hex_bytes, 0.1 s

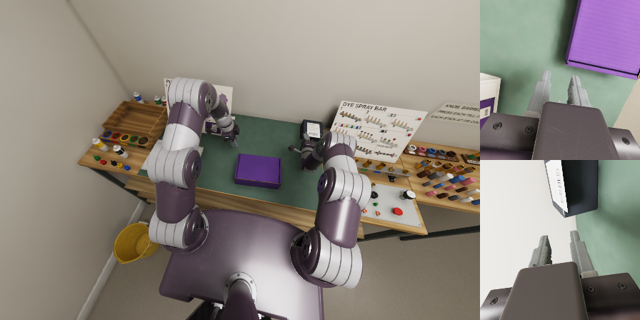R 375 726 596, 19 25 95, -4 97 -25, 30. L -22 671 521, 27 96 2, -11 5 -99, 28. Base. Camera 1683, 0 85 53, 100 0 0

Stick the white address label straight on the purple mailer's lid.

8147FB7F8800800800AE481680C7FC800800800B3B78772D800
